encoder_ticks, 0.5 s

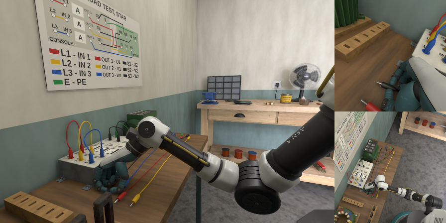R joints 28 20 102 39 -82 13, 568 -249 -4, -1 39 -92, 100 6 1, 1, tips 19 34 106, 18 58 108, 6 44 74, -10 40 66, -21 39 60. Torso joints 246. Base. Camera 291 122 306, 25 -95 -17, -97 -25 -2
2362,2276,3205,2495,1118,2191,1,19,34,106,18,58,108,6,44,74,-10,40,66,-21,39,60,246,0,0,2048

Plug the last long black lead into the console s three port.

2362,2275,3204,2495,1114,2192,0,20,51,96,21,43,98,6,44,69,-10,40,61,-20,40,55,245,0,0,2048
